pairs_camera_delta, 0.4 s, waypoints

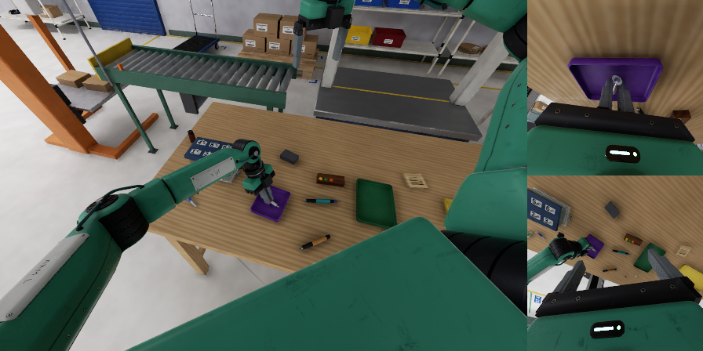R 138 -304 542, 0 63 77, 92 -30 24, 110. L 18 84 755, 35 77 54, 59 -63 51, 9. Camera 662, 0 -63 -78

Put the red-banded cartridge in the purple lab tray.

R: position x=+0 y=+0 z=+0 rotation rx=+0.1 ry=+0.0 rz=+0.0 | L: position x=+1 y=+2 z=+2 grip=-9
